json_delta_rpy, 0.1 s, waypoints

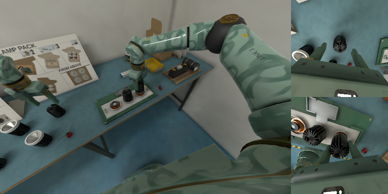R 558 -124 96, 0 0 -100, 71 -71 0, 54. L 586 347 101, -1 0 -100, -19 -98 0, 80. Base. Camera 165 -25 499, 58 -20 -79, -33 -94 0

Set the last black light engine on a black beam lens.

{"right": {"position": {"x": 0.3, "y": 0.1, "z": -1.6}, "rotation": {"roll": 0.1, "pitch": -0.6, "yaw": -0.3}, "grip": 0.37}, "left": {"position": {"x": -2.0, "y": -0.2, "z": -2.3}, "rotation": {"roll": -0.1, "pitch": -0.1, "yaw": -0.3}}, "base": {"forward": -0.1, "left": -0.2, "turn_left": -0.1}}
